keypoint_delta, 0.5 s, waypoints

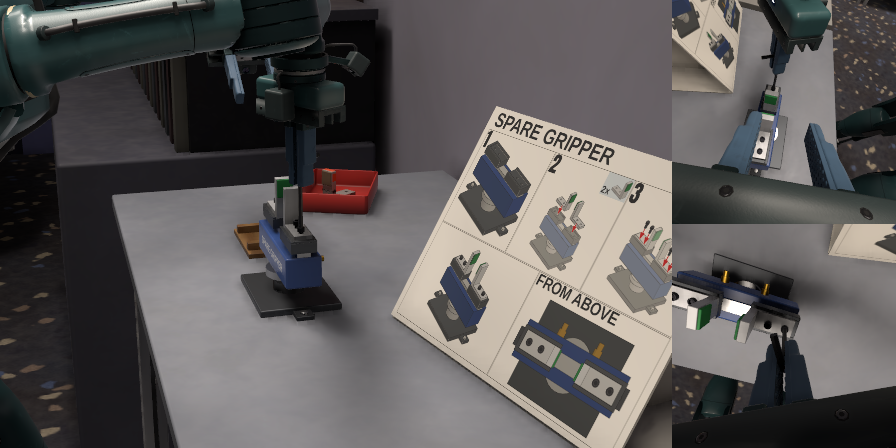R -43 352 1257, 1 100 0, 72 0 -69, 5. L -106 276 1407, 23 58 -78, -96 1 -27, 42. Base. Camera 541, 0 31 95, 100 0 0

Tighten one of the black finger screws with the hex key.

R501501498521500502478500497 L500500500 B500500500
